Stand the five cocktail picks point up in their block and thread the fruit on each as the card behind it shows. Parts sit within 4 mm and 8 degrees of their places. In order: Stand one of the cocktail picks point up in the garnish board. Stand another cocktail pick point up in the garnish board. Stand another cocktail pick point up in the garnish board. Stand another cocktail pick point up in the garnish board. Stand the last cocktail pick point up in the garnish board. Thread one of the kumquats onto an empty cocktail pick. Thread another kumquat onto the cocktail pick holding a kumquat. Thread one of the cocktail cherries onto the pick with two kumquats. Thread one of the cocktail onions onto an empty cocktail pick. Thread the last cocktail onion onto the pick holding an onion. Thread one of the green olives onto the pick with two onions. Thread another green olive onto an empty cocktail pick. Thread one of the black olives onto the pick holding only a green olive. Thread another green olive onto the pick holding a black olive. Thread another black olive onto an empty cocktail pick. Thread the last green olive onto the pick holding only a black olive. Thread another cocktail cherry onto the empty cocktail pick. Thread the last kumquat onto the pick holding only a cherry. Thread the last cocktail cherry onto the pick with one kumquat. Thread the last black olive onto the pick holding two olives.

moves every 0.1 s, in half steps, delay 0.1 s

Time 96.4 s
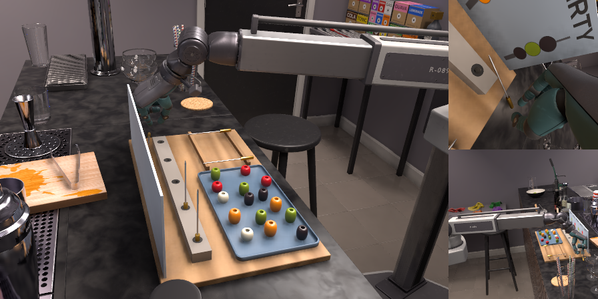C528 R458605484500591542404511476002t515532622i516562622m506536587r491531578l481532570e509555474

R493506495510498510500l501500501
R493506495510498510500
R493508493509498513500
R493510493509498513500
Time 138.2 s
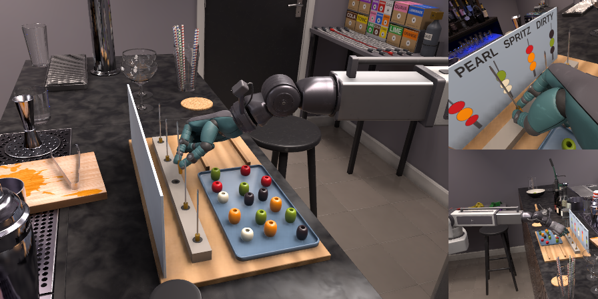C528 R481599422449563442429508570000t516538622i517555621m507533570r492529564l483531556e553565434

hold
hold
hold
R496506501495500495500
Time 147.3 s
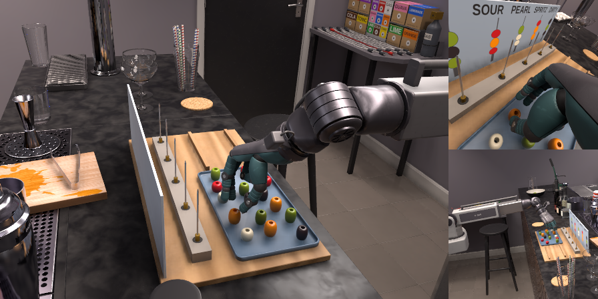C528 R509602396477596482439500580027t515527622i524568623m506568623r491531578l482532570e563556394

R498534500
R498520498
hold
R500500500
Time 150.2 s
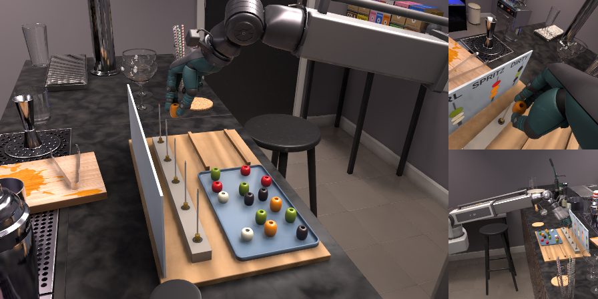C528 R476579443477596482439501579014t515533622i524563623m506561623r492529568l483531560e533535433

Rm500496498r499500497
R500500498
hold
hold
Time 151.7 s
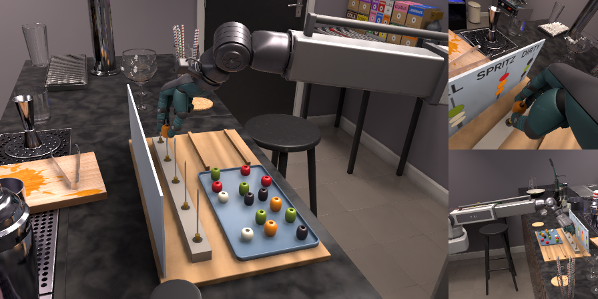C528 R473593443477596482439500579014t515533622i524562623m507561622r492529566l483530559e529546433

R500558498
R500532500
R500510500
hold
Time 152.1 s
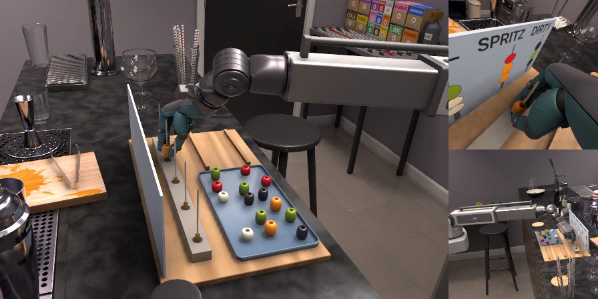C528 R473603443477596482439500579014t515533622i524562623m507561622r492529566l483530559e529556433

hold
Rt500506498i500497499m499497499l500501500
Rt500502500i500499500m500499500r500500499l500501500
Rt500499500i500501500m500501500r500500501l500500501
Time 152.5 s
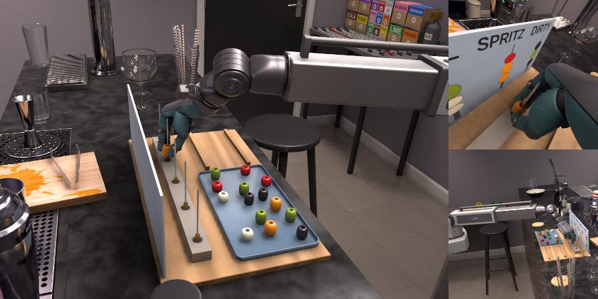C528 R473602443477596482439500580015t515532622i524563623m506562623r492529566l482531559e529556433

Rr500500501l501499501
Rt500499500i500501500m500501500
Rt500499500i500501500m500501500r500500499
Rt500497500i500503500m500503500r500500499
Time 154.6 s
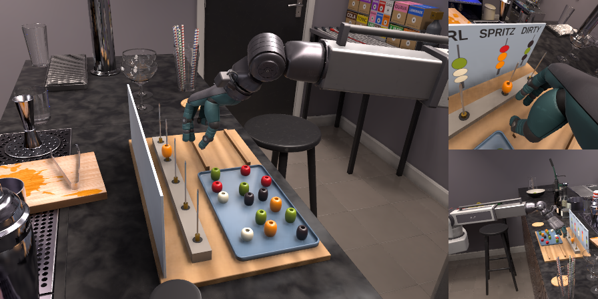C528 R490595439481596481427499569026t515527622i524568623m506568623r491532579l482532570e547549433

R578502428506462497500
R578502428505462495500
R578502428505462495500
R576502428505462495500
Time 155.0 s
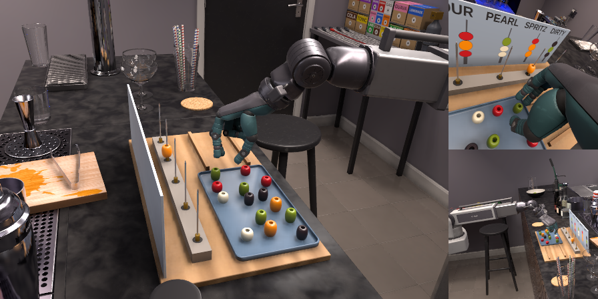C528 R510595422489598482410498543026t515527622i524568623m506568623r491532579l482532570e568549425

R572504431505462495500
R569508434506462497500
R550524452504464497500
R529534470503468495500
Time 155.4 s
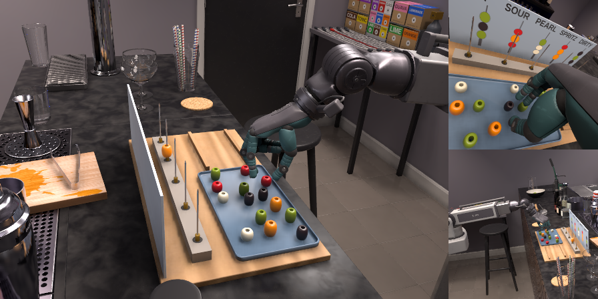C528 R524596409495599484402498519026t515527622i524568623m506568623r491532579l482532570e578550420

R510526486501482496500
hold
R498502498500498500500
hold
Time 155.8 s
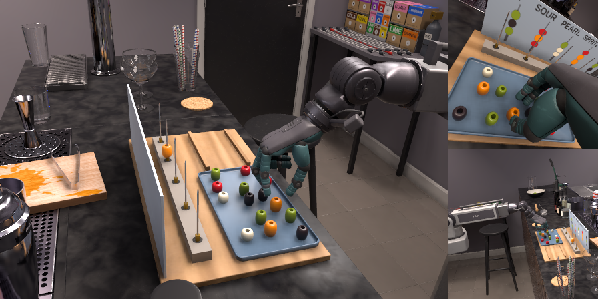C528 R528601405499599485400500505026t515527622i524568623m506568623r491532579l482532570e580553420

hold
hold
R500500500
hold
R498500502
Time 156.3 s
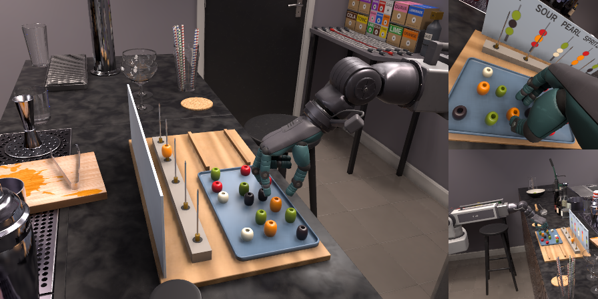C528 R528601405499599486400500504026t515527622i524568623m506568623r491532579l482532570e581553420

hold
hold
hold
R498518498
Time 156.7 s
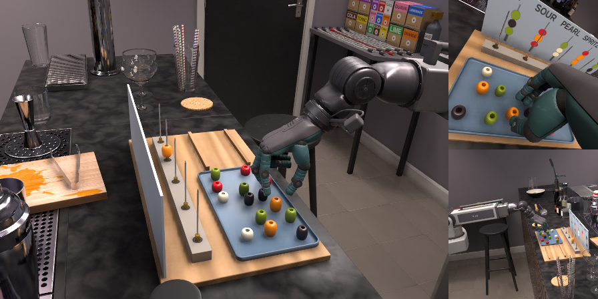C528 R528601406499599486400500504026t515527622i524568623m506568623r491532579l482532570e581553420

R495532497
R496538499
R498534500
R500520500
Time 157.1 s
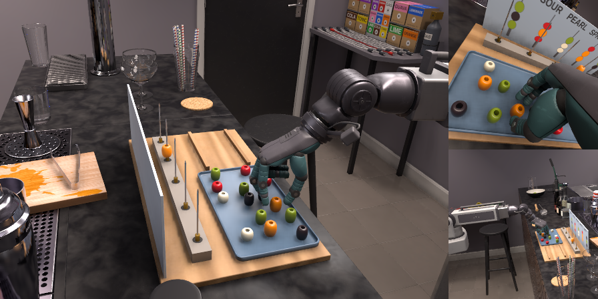C528 R528608406499599486400500504026t515527622i524568623m506568623r491532579l482532570e580559420

hold
hold
R498500498
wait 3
R496500499
hold
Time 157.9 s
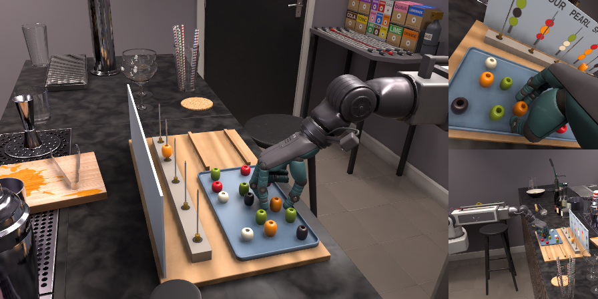C528 R528609405499599486400500504026t515527622i524568623m506568623r491532579l482532570e580560420

hold
hold
Rt500504500i500497500m500497500
Rt500505500i500496500m500496500
Rt500505500i500495500m500496500
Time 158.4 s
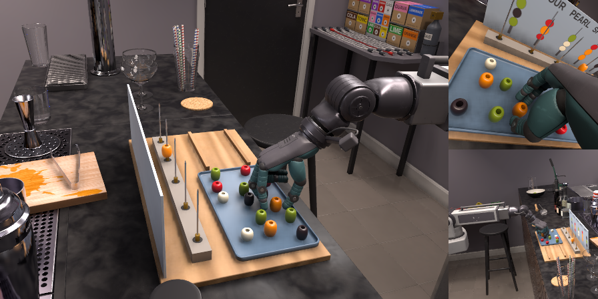C528 R527609405499599486400500504025t515527622i524568623m506568623r491532579l482532570e580560420

Rt500505500i500495500m500496500
Rt500504500i500495499m500495500
Rt500499500i500495499m500501500
Rt500502499i499500500m500499500
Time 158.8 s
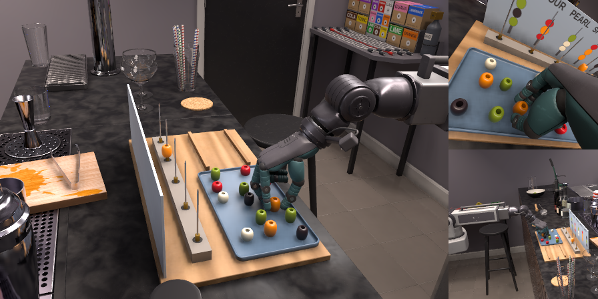C528 R527609405499599486400500504016t515532623i524562623m506564623r491532579l482532570e580560420

Rt501508497i499499500m500497499r500499497l500500499
Rt501509497m500496499r500499496l501499496
Rt500506498
R496486503t500505499i500497500r500499496l501499496
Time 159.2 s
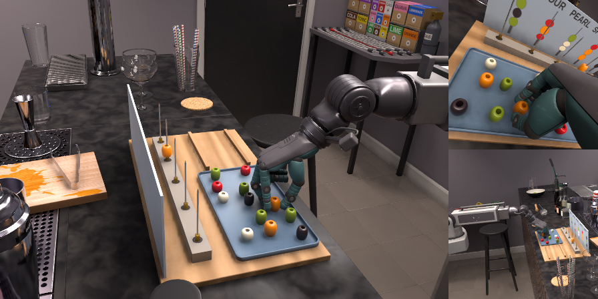C528 R527609405499599486400500504015t516533622i524562623m507564623r491531576l482531568e580560420

R489460508502502498500r500499496l501500497
R474446521r500499496l501500497
R450448538500500500500t500506498r500499496
R435456551r500499496l501500498
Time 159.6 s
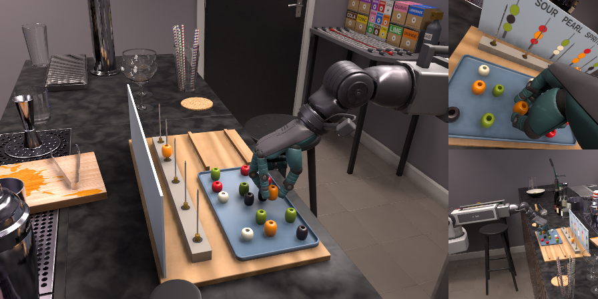C528 R524600409500599486400501505015t515533622i524562623m507563623r492530572l483531563e574551423

R427462557r500499496
R424464559t501507498i499497499m499496498
R426464559r500500497l501500499
R426464559m500495498r500500497
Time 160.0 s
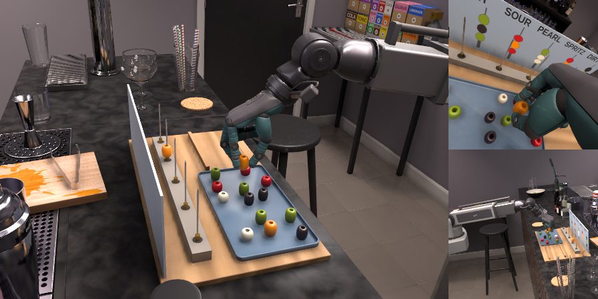C528 R508592421500599486400501505015t515533622i524562623m506563623r492529570l483531561e559544433

R426464559r500500497l501500499
R424462559t500507498m500496499r500500497
R425464557
R425466555
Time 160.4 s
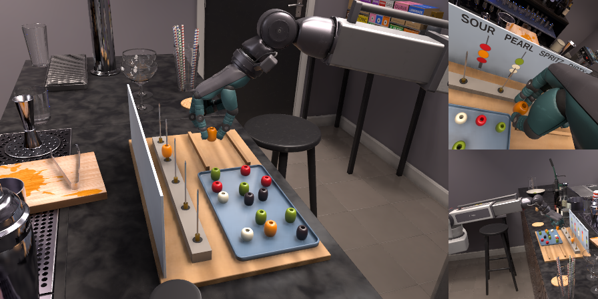C528 R492584434500599486400501505014t515533622i523562622m506563623r492529568l483531559e543537444

R424468549
R427478534
R433494513
R451502497
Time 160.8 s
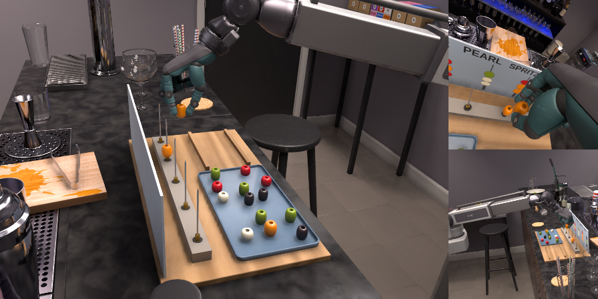C528 R478579443500599486400501505014t515533622i523561622m506563623r492529567l483531559e531533451

hold
hold
hold
hold
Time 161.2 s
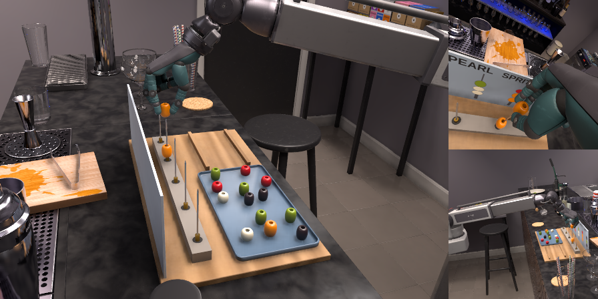C528 R472579443500599486400501505014t515533622i523561622m506563623r492529567l483531559e525533451

hold
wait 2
R502510498
R502520498
R500526498
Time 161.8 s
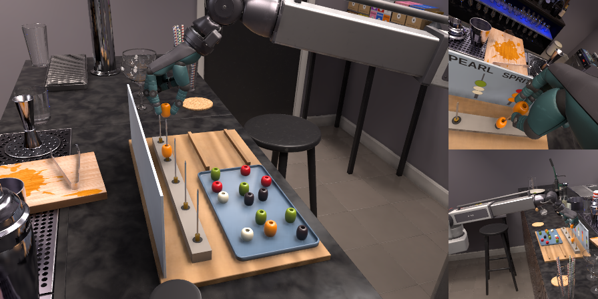C528 R473580442500599486400500505014t515533622i523561622m506563623r492529567l483531559e525535450

R500532498
R500546498
R500554498
R500552498
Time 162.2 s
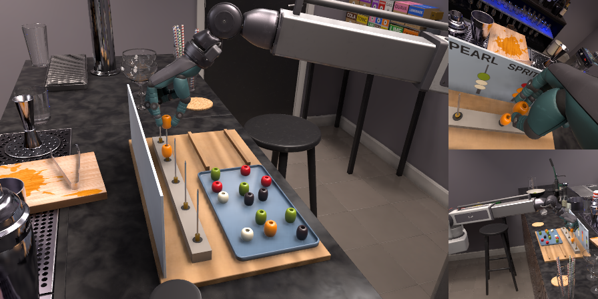C528 R473587442500599486400500505014t515533622i523561622m506563623r492529567l483531559e525540450

R500544498
R500526498
hold
hold
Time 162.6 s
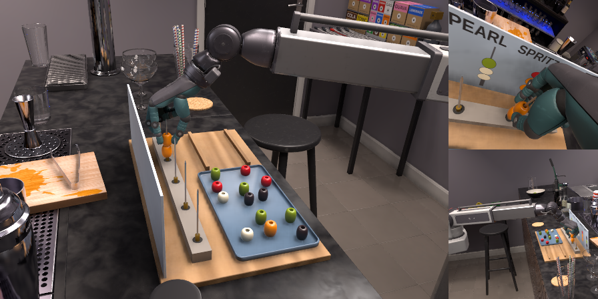C528 R473596442500599486400501505014t515533622i523561622m506563623r492529567l483531559e526548450

Ri500498500m500495498r500500497
Rt500505499m500496499r500500498l501500500
Rt500502500i500499500m500499500r500500499l500501500
Rt500499500i500501500m500501500r500500501l500500501
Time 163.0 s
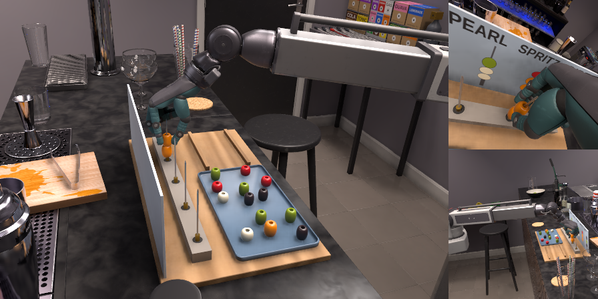C528 R473596442500599486400500505014t515533622i524561623m506563623r492529567l483531559e526548450

Rl500500501
Ri500502500m500501500
Rt500499500m500501500
Rt500497500i500503500m500503500
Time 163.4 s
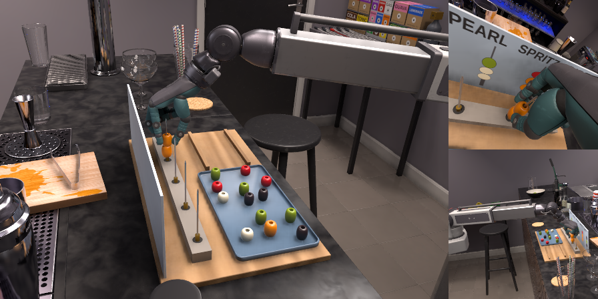C528 R473596442500599486400500505017t515532622i524562623m506565623r492529568l483531559e526548450

Rt500496500i500503500m500504500
Rt500496500r500500502l500500502
Ri500502500r499501504l500500505
Ri500502500r499502505l500499506
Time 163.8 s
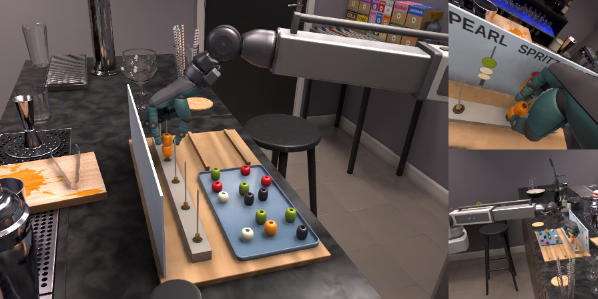C528 R473596442500599486400500505024t515528622i524565623m506568623r492529568l483531560e526548450

Ri500502500r499502505l500501507
Ri500502500r500501503
Rr500501503l500502504
Rr500500502l500502504
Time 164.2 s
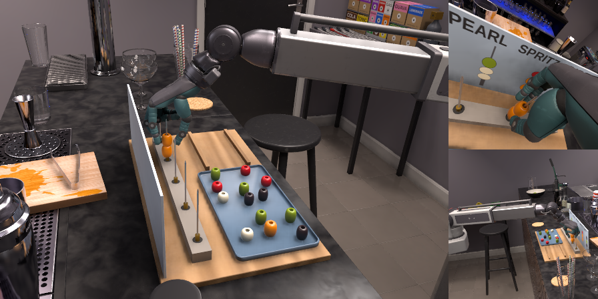C528 R473596442500599486400500505027t515527622i524568623m506569623r492531576l482531568e526548450

Rr500500502l500501502
Rl500501502
R498496502
R500478510
R504460522l500500501
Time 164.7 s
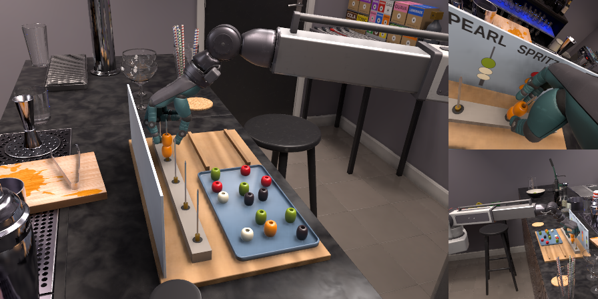C528 R473594443500599486400500505027t515527622i524568623m506569623r492531578l482532570e526546451

R526468528500494500500
R550486525500488500500
R574502504500484500500
R592512478500480500500
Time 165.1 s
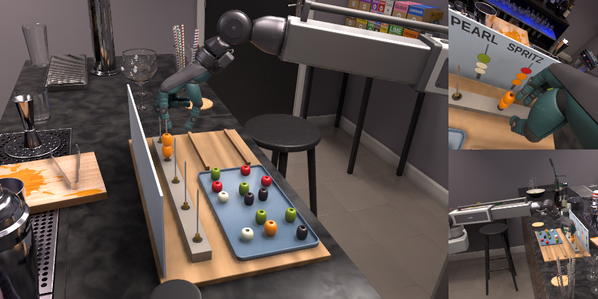C528 R482590448500599486400500498027t515527622i524568623m506569623r492531578l482532571e534543456

R601518464500478500500
R601518464500478498500
R599520465500478498500
R593524466500478498500
